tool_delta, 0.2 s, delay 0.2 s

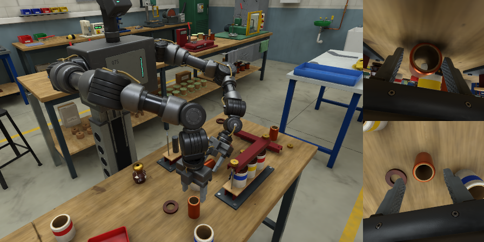R 23 587 541, 0 100 0, 76 0 -65, 64. L 101 674 778, -54 71 -46, 65 0 -76, 64. Base. Camera 695, -2 49 87, 100 3 0

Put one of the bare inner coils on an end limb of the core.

R500500500 L500500500500500500464 B500500500
